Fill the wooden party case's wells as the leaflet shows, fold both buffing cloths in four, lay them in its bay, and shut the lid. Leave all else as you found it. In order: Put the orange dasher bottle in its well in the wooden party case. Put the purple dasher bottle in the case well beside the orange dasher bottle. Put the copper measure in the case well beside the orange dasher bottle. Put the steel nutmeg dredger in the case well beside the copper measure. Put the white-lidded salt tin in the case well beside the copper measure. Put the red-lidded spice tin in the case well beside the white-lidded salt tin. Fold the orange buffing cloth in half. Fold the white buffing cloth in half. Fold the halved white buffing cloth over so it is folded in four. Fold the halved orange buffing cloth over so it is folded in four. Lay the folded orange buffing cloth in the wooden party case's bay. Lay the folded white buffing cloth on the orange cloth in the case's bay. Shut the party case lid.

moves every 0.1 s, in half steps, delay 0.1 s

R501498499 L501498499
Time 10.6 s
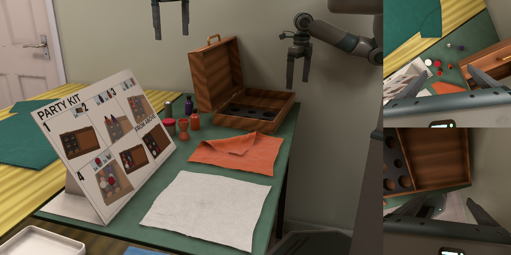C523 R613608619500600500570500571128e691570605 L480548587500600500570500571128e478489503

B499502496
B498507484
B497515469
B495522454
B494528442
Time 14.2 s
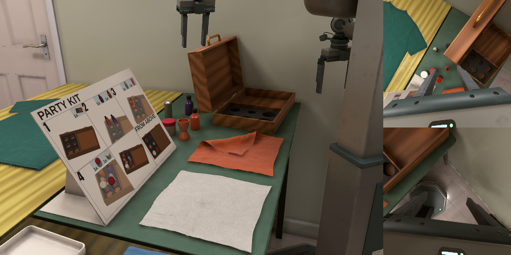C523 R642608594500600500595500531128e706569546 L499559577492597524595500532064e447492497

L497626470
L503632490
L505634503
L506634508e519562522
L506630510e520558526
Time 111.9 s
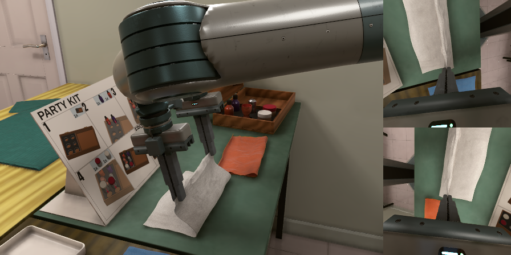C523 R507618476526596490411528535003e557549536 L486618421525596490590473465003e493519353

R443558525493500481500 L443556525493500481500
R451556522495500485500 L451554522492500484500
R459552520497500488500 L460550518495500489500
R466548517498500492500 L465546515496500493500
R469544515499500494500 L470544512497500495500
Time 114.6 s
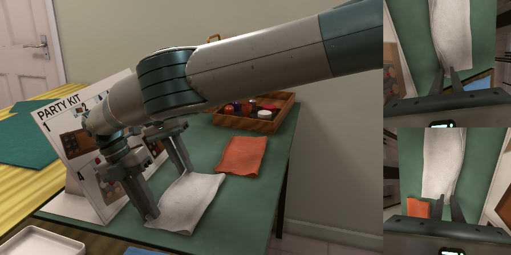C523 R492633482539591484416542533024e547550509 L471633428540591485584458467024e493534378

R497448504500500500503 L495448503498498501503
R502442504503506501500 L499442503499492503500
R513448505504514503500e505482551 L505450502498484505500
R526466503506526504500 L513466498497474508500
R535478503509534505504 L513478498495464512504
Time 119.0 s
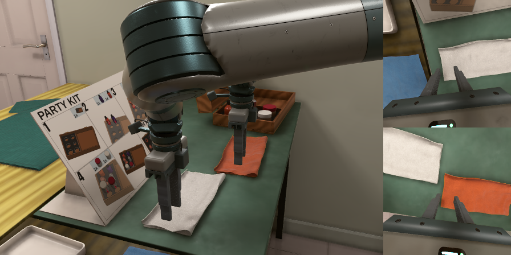C523 R531629485501600502531498595044e580565553 L483630422501600501537498593044e494519349

R495554498 L496554500e499532516
R500540500 L500538500e499520512
R503526501 L503526501
R502514499
hold
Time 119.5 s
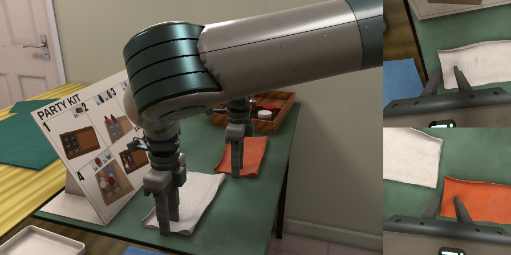C523 R531637485501600502531498595044e581568552 L482637423501600502537498593044e494523351

L502506499500500500500
hold
hold
R504504505500500500488 L504504503500500500488
R504504507500500500476 L505504506498500501476
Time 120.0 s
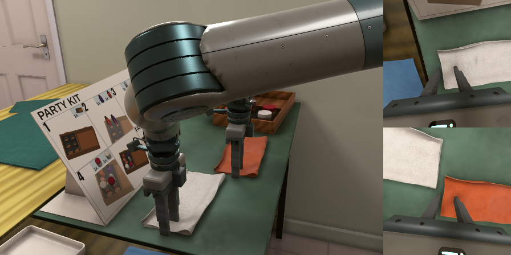C523 R531637485501600503531497595034e581568551 L482637423501600503537497593034e494523351

R505504511 L506504508
R506504513498500501490 L507504510498500501490
R507506514498500501490 L508504512500500500490
R507506514500500500494 L508506512500500500495
R507506514499500498494e507494510 L508506512500500500495
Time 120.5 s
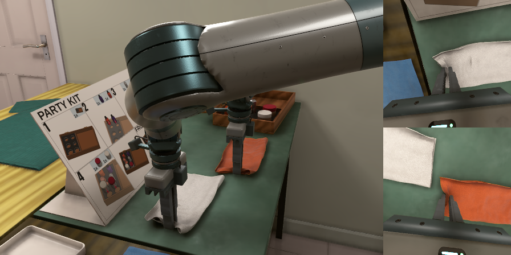C523 R531637487500600502531498595005e582568553 L482637425501600503537497593006e493524352

R506506513e504492509 L508506512
R505506511
hold
R504506505502500499490 L505506502500500500490
hold
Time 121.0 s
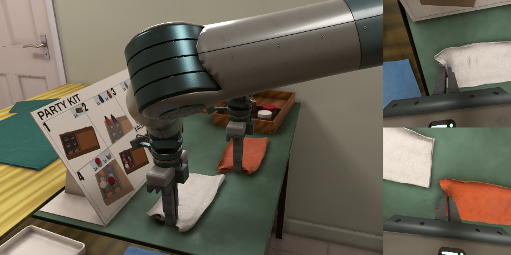C523 R531637488500600502531498595003e583567554 L483637426501600503537497593004e493524354

hold
hold
R507478510498500501500 L505478506497500499500
R511450517 L509450513496500500500
R513420531496500502500 L513420531
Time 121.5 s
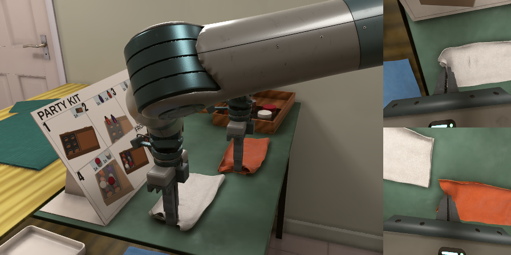C523 R532635490500600502531498595003e583565556 L483635427501600502537498593004e493522354

R518404547 L522402545496500502500e490444529
R525402565497500499500 L530400566e488442548
R530406583497500499500 L536406583496500502500
R533420600492500502500 L540420596490500503500
R534438606482500504500 L541438602483500506500
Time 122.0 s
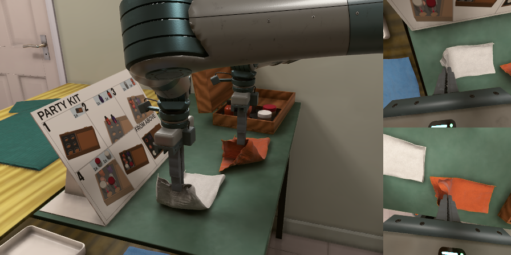C523 R536616503499600499531501595003e591554569 L489616440499600499537501593004e491511365

R534470606473500509500 L541470602474500511500
R533502600465500510500 L539502599467500514500e511496691
R530536588461500512500 L533534586463500516500
R524558575461502512500e632498538 L530556574463500516500
R519566562466502512500 L523566560467500514500
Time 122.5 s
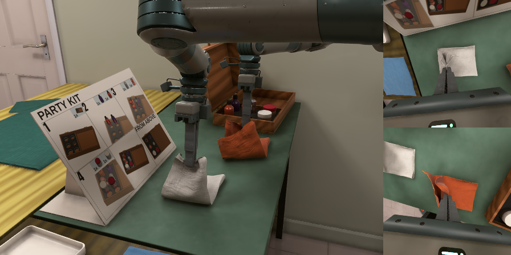C523 R543617523493597475530526592003e620550583 L496617460491597476535526590003e493511401

R515566553474502511500 L520568550474500511500
R513560545482500509500 L518562540482500509500
R512556539487500506500 L516556537487502506500
R512550534491500504500 L514550533492502506500
R512546530493500504500 L514546529
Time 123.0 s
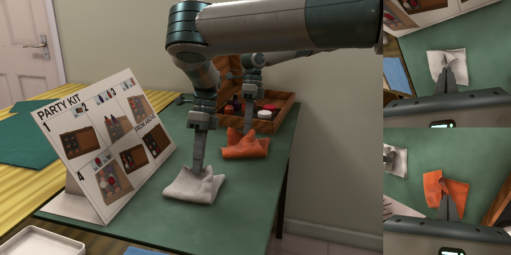C523 R545630534488591461528541587002e633551585 L500630470486591462534541585003e502523423

R508532521 L510530520497500504500
R505516511
hold
L501500497
hold
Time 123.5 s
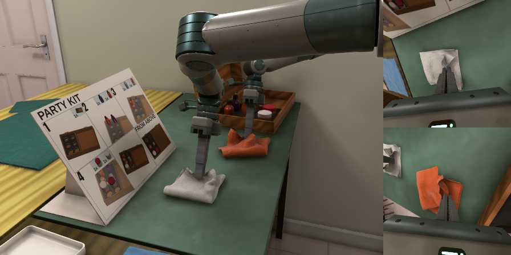C523 R546634536487591460528542586003e635552585 L501634473484591461533542584003e504527427

hold
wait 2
R500496496 L502498495
hold
hold
R500498496 L500498496
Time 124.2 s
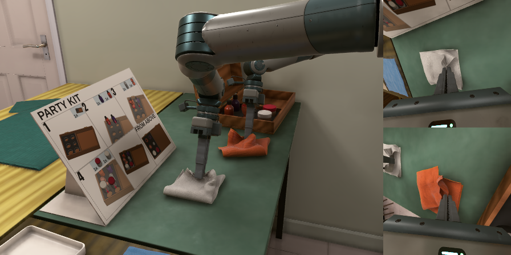C523 R546634536487591460528542586002e635552585 L501634472484591461533542584003e504527427

hold
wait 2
R502496499500500500517 L501498497500500500517
R502494499 L502496499
R502492499 L502494499
R502490499 L503490501
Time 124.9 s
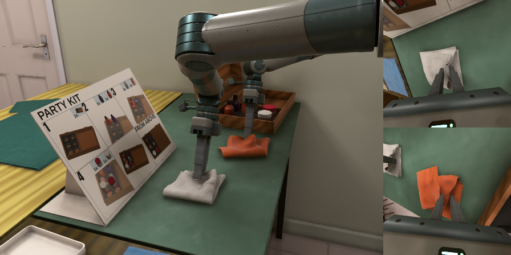C523 R546634536487591460528542586020e635552585 L501634472484591461533542584020e504527427

R502488499 L502488499
R503484501500500500503 L503484501
R504466503 L504472503
R504446507500500500504 L504458507500500500505
R503430505 L504444509e499464507
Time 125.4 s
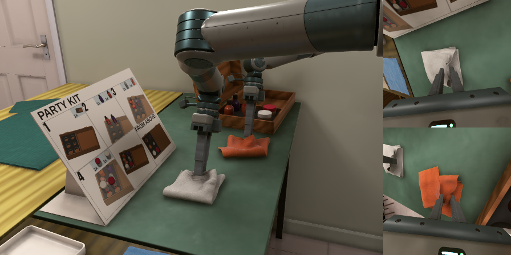C523 R547627537487591460528542586026e636550586 L501628474484591461533542584025e504524427

R499426498503496501500 L504438505500500500503e496456502
R490442480505484502500 L500440491504500498500
R482464458508472503505 L491446473507500496500
R472482438511462504500 L480458445513500494500
R467492427512458505503 L472470425518500491500
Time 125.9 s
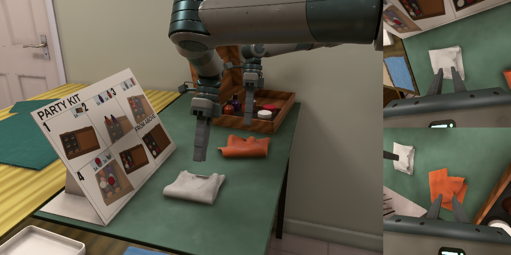C523 R544618533490592462516539591031e631548586 L500618471485592464534539586026e500515421

R466494421512456507500 L467476409521500492500
R465496419512456507503e408516471 L466480408522500491500e457472363
R468496420514456506500 L468478407522500491500
R464496422514456506503 L466478408521500492500
R464498422514456506500 L467480405520498490500
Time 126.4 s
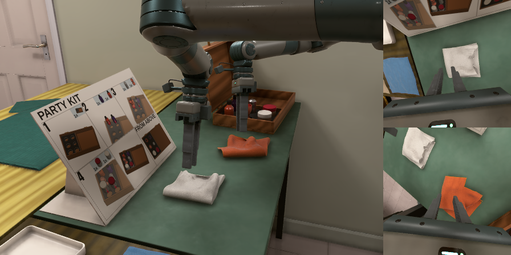C523 R537618517497595469485531594040e612551580 L493614452491597479536523590026e491509391

R464498422512456505503 L465480406520498490500
R464496422512456507500 L463478407522500491500e500490355
R464496422512456507503 L465478406522500491500e509488355
R464496422514458506500 L465480406521500492500
R464496422514458506503 L467480405518500491506
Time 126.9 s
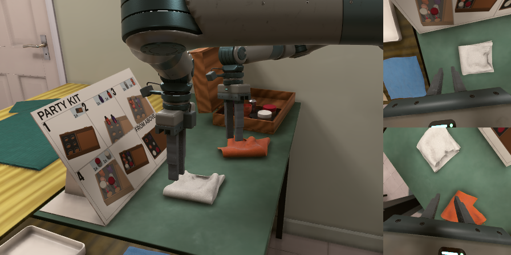C523 R529618501502597477454521586046e593554570 L485610433497600494537506593026e491506360

R462494423514456506500e407492437 L465480406513500494500
R463496425512456507503e412488434 L466482403507500496505
R463496425512456507500 L465484401
R463498425512456505503 L463486402500500500505
R463496425512456505500 L463484402
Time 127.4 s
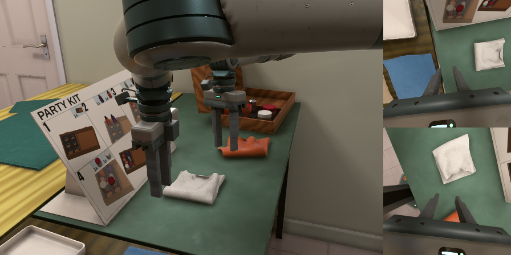C523 R521617485503599488428511569055e574552557 L477606413500600500537499593042e497505337

R461496425512456507503 L463484402498500501505
R461496425512458507500 L464484404e531494436
R464494426512458507500 L466486408498500501503e530494443
R468496435512464505500 L473488422
R475496450509470505500 L479490439
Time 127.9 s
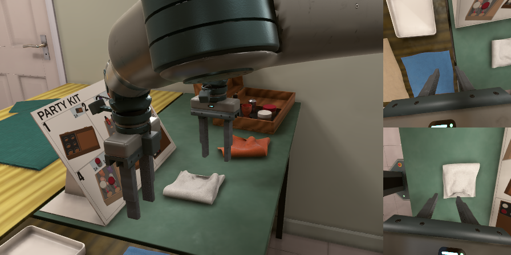C523 R512617469502600498410503544058e560549541 L469604393500600500537500593050e505504322

R485496469504482505500 L487492464
R493496486502490504500
L501496497
L503496501
hold
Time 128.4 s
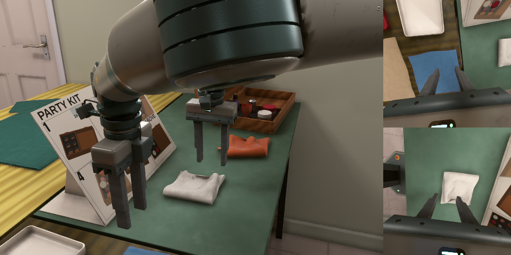C523 R510617465500600500407500537058e557548536 L467603389500600500537500593050e506504319

hold
hold
hold
R504500505 L504496503
hold
hold
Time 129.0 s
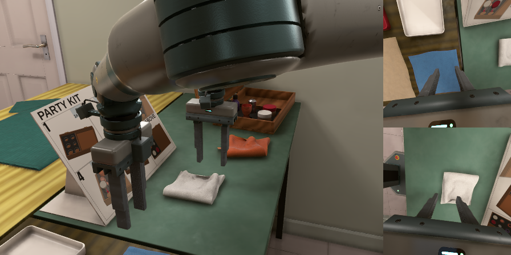C523 R510617465500600500407500537058e557548536 L467603388500600500537500593050e506504319

hold
hold
R506500517500510500500
R510502535500520500500
R514504556500530500500
R518504569500536500500
